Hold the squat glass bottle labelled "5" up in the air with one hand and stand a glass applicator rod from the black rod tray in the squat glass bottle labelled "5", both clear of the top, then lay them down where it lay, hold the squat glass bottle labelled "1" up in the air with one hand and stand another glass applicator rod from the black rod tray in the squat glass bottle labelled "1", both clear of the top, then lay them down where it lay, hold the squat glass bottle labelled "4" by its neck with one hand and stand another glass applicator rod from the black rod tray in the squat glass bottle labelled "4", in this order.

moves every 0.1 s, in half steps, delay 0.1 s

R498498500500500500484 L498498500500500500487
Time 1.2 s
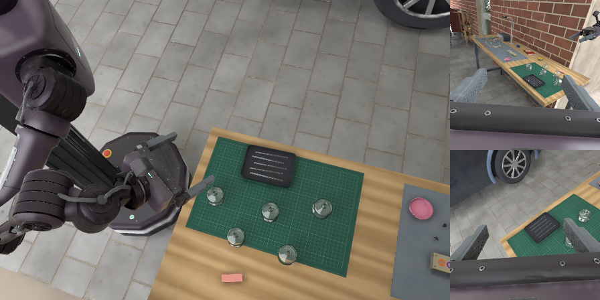C565 R470660321562550561564512425110e367669289 L452649477557507418418498442110e345681526

R506498504498504506500e506484494 L500502486
R522498512496512516469e514458486 L504508464502502500474
R540508522492522528500e534436478 L510514436506504502500
R556526528490530536460e550414476 L516518410508506504461
R562554530488536538465e556406480 L518522392508508504500
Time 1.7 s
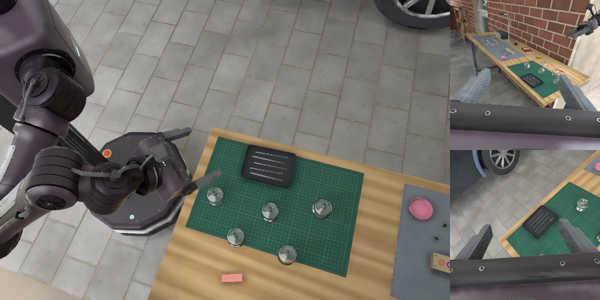C565 R477661325559562551552518417091e371660286 L454652466555510417417498444092e348682525

R560580530488538536464e572422488 L520524382508508502473
R558596528486540534500 L518524380508508502500
R556602526486540532480 L518524380508506504487
R552606526486540528500 L520524380510506504500
R550606524484538524500 L518524382510508504487
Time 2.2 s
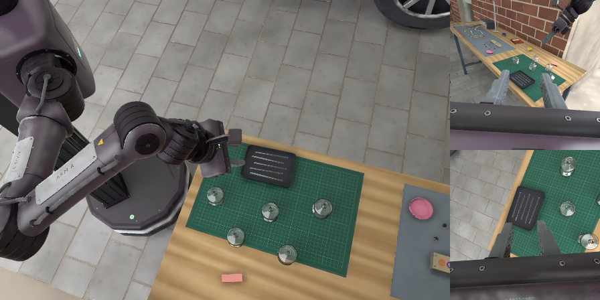C565 R495689334546587519507517402035e402642283 L462659430548520414413500451045e372686517

R544608522484534520500 L518526382508508504500
R536612520486530516500 L518526382508508502500
R528612516488526512500 L518524382508508502500
R524608514490524510500 L518524382508508504500
R520590512490520508500 L518524382508506504500e572488422
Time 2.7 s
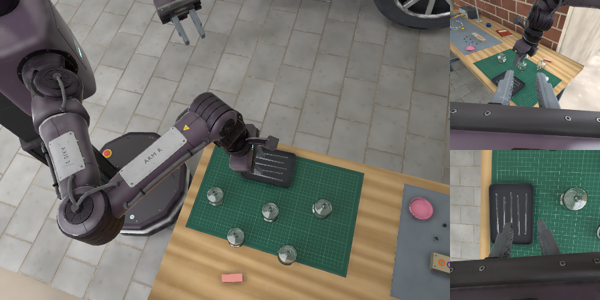C565 R506717339534594498481505402035e426648289 L468666400540527413409500458032e389685506

R514566508492514504500 L520524382508506502500e566486416
R506538504496508502500 L518522386508508502500e560478416
L516522392508508502500
L514518410506504502500
L510512434504502502500
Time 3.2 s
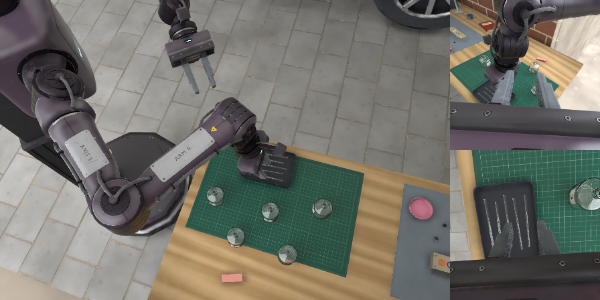C565 R509730340530595491471500404035e436655295 L474674366532536413406500465032e409678480

L506506464502502502500
L502500488
hold
R496498502
hold
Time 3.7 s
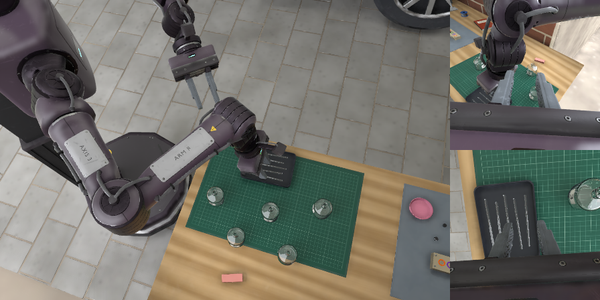C565 R509730340531595491471500404035e436655295 L475675361531537413406500466032e411677476

hold
hold
R496496500 L494496502
hold
L496498502
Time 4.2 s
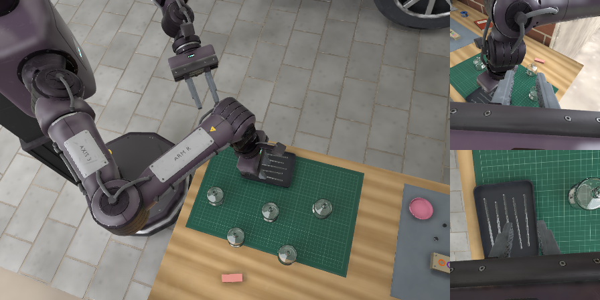C565 R508730340530595491471500404035e436655295 L475674361531537413406500466032e411677476

hold
hold
R502504498500500500474
R506510496
R510518496
R512524494
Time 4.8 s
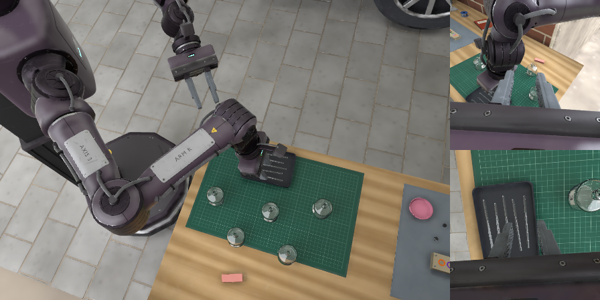C565 R510732340530595491471500404023e436656295 L475675361531537413406500466032e411677476

R510524494
R508522496
R504516498
R500512500
R498512502
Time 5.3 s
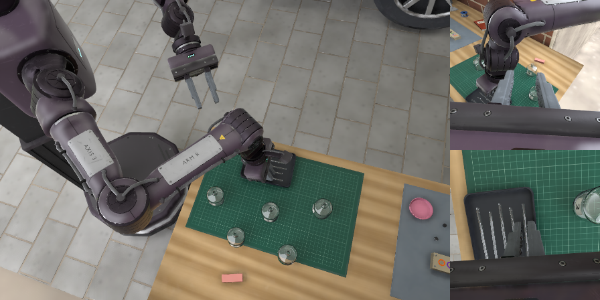C565 R513738338530595491471500404007e437657296 L475675361531537413406500466032e411677476

R496510500
R496508500498500500500
R498508500
R498506502
R498502502
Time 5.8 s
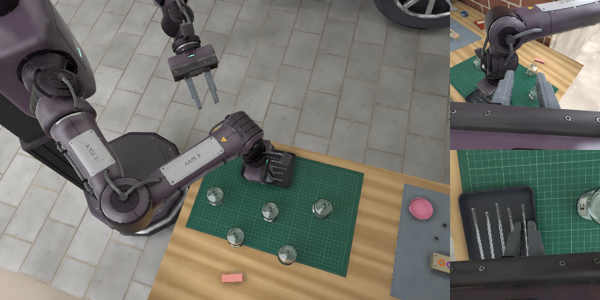C565 R513742338530595490471499404007e438658297 L475675361531537413406500466032e411677476

hold
R498500500500500500493
hold
hold
hold
hold
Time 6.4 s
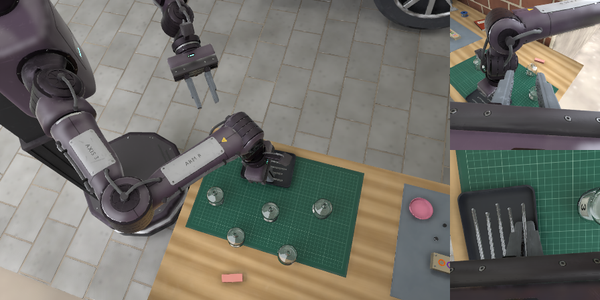C565 R513742338530595490471499404004e438658297 L475675361531537413406500466032e411677476

hold
R496488500500500498500
R494474502502498496500
R490450506506492490500
R484430508512484482500
R474416514520472470500
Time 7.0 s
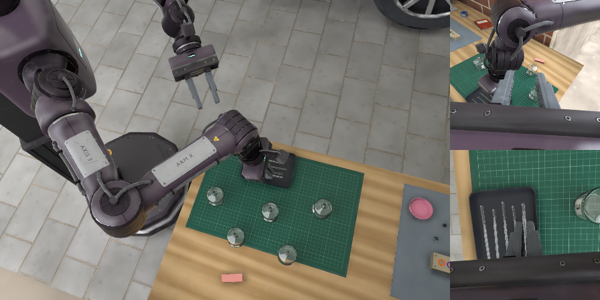C565 R512734339536593495476504403004e435655294 L475675361531537413406500466032e411677476

R464408520524462458500
R456410524526458450500
R454416526526458446500e362424488
R456422526526460442500e376454498
R456424524526462438500e400478504
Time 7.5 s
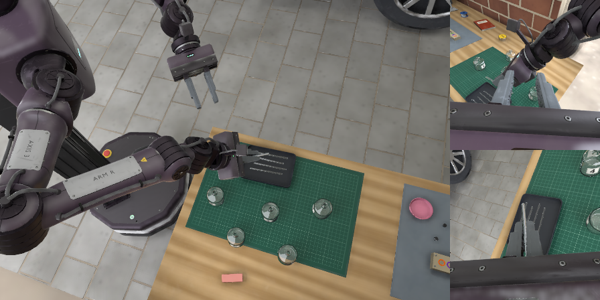C565 R501711345566568532518527405004e401632285 L475674361531537413406500466032e410677476

R454424520524466436500e422496504
R450426518522470434500e452514502
R448432518520474432500e472532494
R448438516520478430500
R448450514520480432500
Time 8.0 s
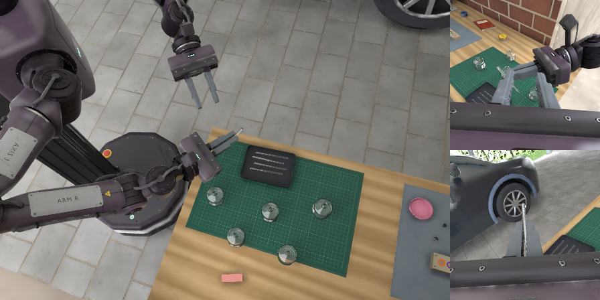C565 R488692350577512562559521422004e382631285 L475674361531537413406500466032e411676476

R450466512518484438500
R458478510514488450500
R468486508510492464500
R482494506506496480500
R492498504e506518498
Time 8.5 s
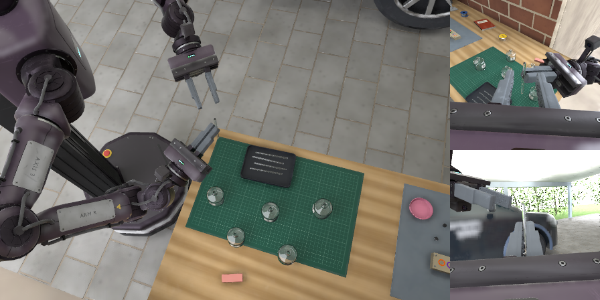C565 R478684352565469569573500431004e388646282 L475675361531537413406500466032e410676476

hold
hold
L500502492
L504508482
L506512472
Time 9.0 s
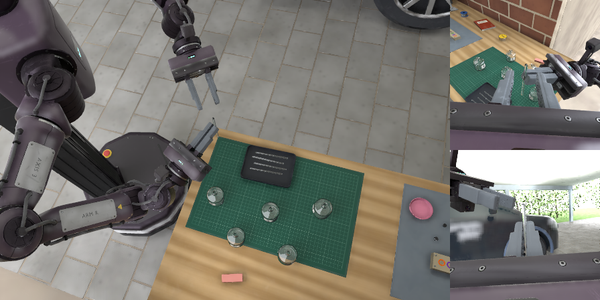C565 R477684352565468569573499432004e388648282 L475675360531537413406500466032e411677476

L508514468
L506510470500502498500
R496498502 L504508476
L502506484
L500502490
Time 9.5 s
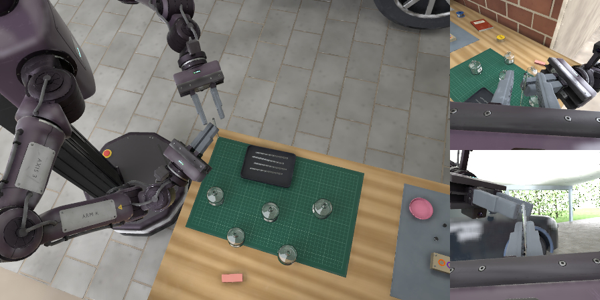C565 R478684352565468569573499431004e388648282 L478679351531537412406500467032e412676469

hold
L498500502
L498500502500498500468
hold
hold
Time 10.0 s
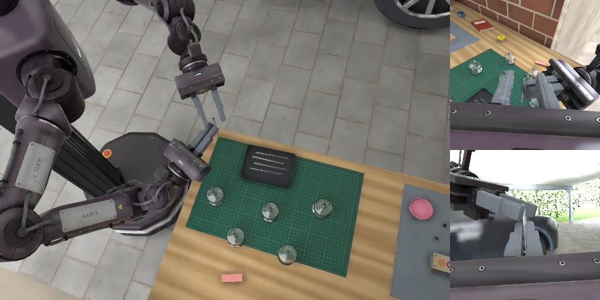C565 R477684352565468569573499432004e388648282 L479679351531537413406500466032e413676468

hold
hold
hold
hold
hold
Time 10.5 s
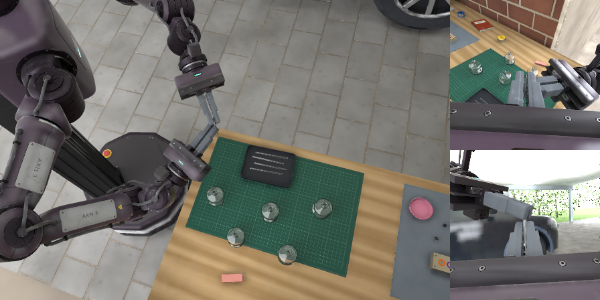C565 R478684352565468569573499431004e388648282 L478679351531537413406500466004e413676468

R498498502500500500528
hold
hold
R496498500
hold
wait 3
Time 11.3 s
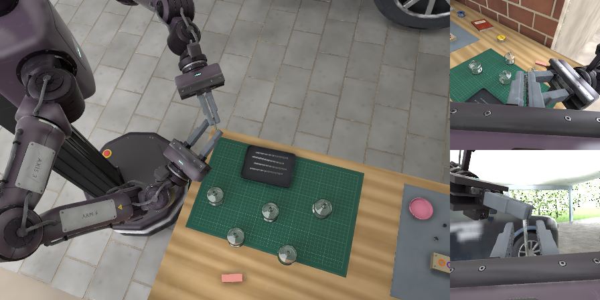C565 R477684352565468569573500432032e388648282 L478679351531537413406500466004e413676468

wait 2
R488498490
R480502476498500502500
R478514458494500506500
R482528440490500508500
R492544426486500514500
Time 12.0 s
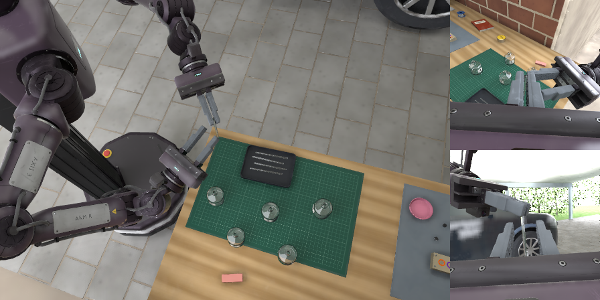C565 R475686347566471570573500431032e384645283 L478679351531537413406500466004e413676468

R500556416482500518515
R506562412478500520500
R508566412476500522535e504494500
R508566412478500522500
R506564410478502522534
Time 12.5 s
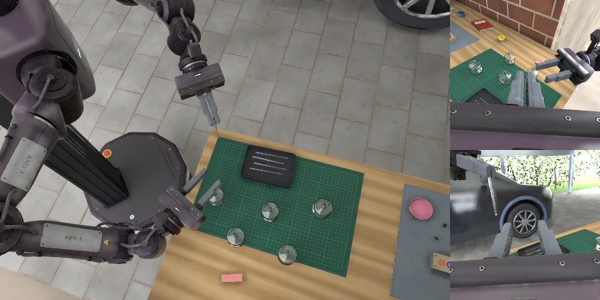C565 R476704321568499573573500432051e383642283 L479679351531537413406500466004e413676468

R506564410476500522500
R506566412476500522500
R506562414478502520500
R504558420480500520500
R504544438484500516500
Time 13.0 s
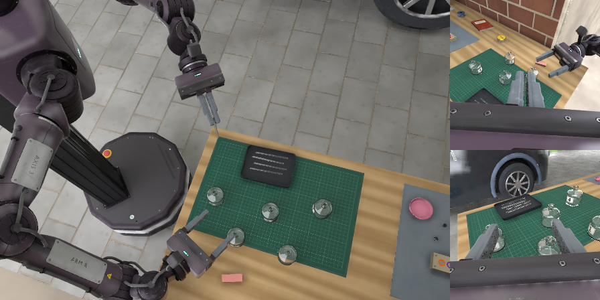C565 R478721298566525571573500432078e389643282 L479679351531537413406500466004e413676468

R502528458488502510500
R498514478
hold
R498498502498500500500
hold
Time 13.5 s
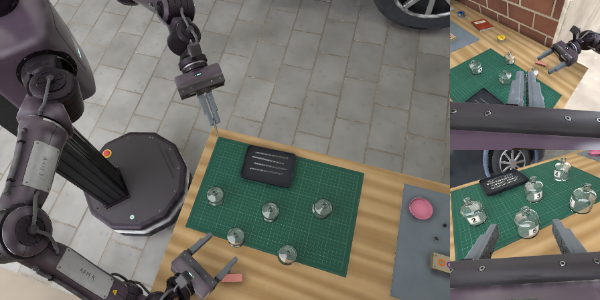C565 R479728288564537568573500431078e394646282 L478679351531537413406500466004e413676468

hold
hold
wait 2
R496496504
hold
hold
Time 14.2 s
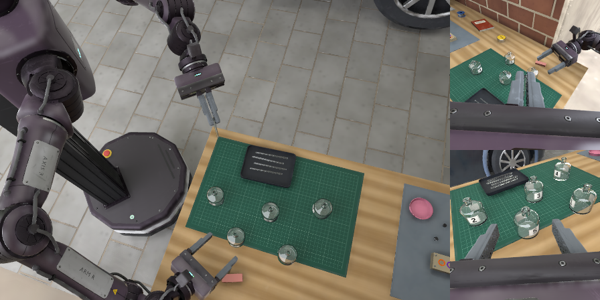C565 R479728288563537568573500432078e394645282 L478679351531537413406500466004e413676468

hold
R502506504
R508516510
R516522516
R522522522
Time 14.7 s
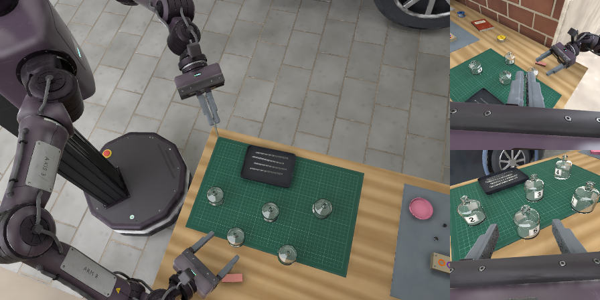C565 R481732290563537568573500432078e396647282 L478679351531537413406500466004e413676468

R524520526
R522518526
R518512524
R514508520
R508504514
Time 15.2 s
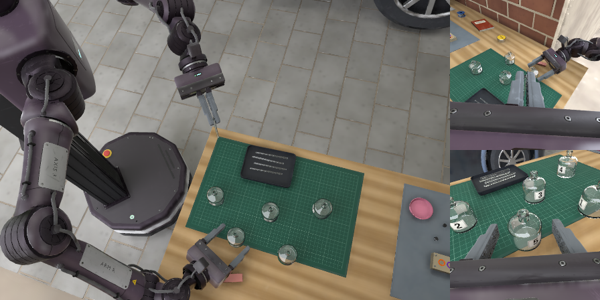C565 R487736296563537568573500432078e401650282 L479679351531537413406500466004e413676468

R504500508
R500498504
hold
R498498502500500500460
R498498502500500500460
R498496502500500500460
hold
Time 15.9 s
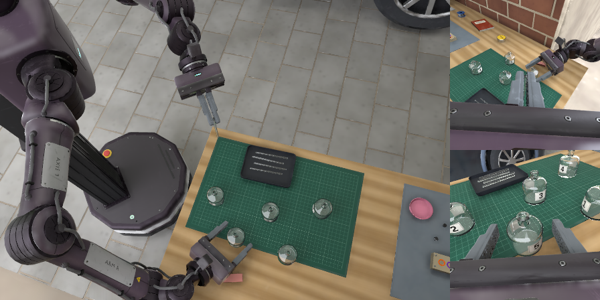C565 R488737297563537568573500432078e402650282 L478679351531537413406500466004e413676468

R496496502500500500460
R496498502500500500460
R498498502500500500490
R498498502500500500490
R498498502500500500490
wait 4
R496486502
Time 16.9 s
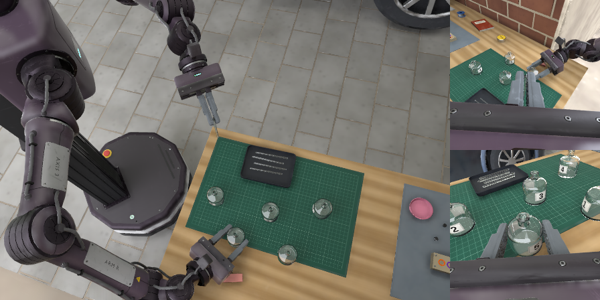C565 R488737297563537568573500432049e403650282 L478679351531537413406500466004e413676468

R496474504500498500500
R496458516500496500500
R492446532500492500500
R488442552500486500500
R486442568500482500500
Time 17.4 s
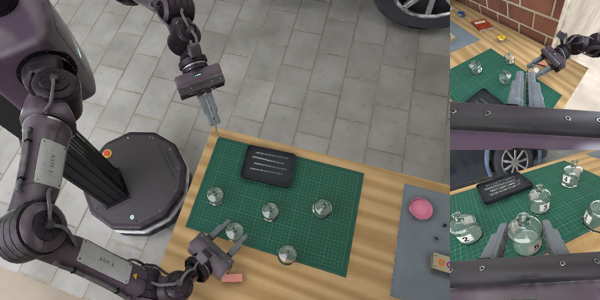C565 R488729300561538570575501434049e401642283 L479679350531537413406500466004e413676468

R486450582500478500500e496458508
R484458590500476498500
R482466592500476498500
R482472594500474500500
R482478598500474500500
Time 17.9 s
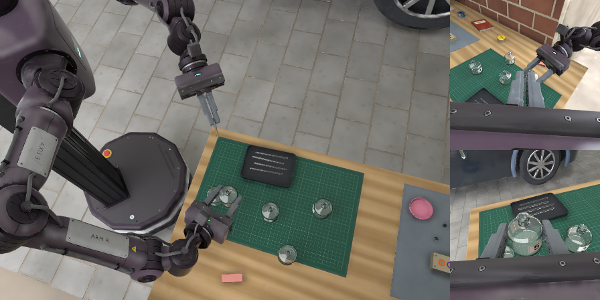C565 R484717323546538580587500450049e401630285 L478679351531537413406500466004e413676468

R482484596500474500500
R482494590502476500500 L498502500
R482504582502478500500 L498508500
R486510564500482498500 L498512500
R490510546500488498500 L500512500
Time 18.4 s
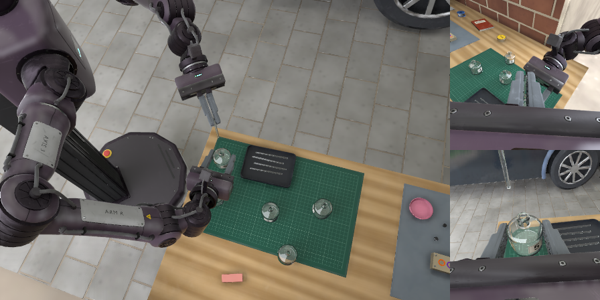C565 R480715348525538589596500472049e407627287 L479680350531537413406500466004e412676468

R492506524502494500500
hold
hold
hold
hold
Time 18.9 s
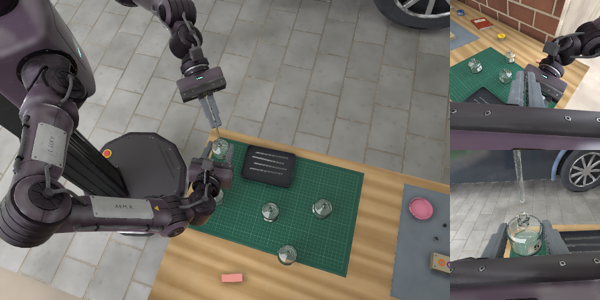C565 R478717354520537591598500478049e411629287 L479682350531537413406500466004e412677468

hold
L498498504
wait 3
L496500500
L494504500
L494506500
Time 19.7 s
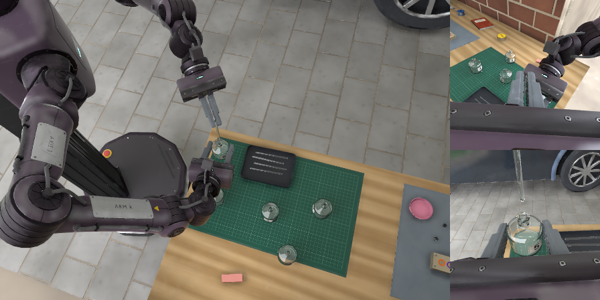C565 R479717354520537591598500478049e411629287 L479682351531537413406500466004e412677468

L494506498
L494508498
L494508498
L496508500
L496508502
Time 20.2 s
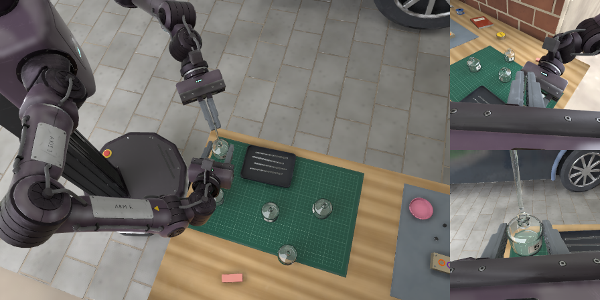C565 R479717354520537591598500478049e411629287 L478685350531537413406500466004e412678468

L496508502
L496506500e500506490
L498506500e500506490
L498508502e500504494
L496508502
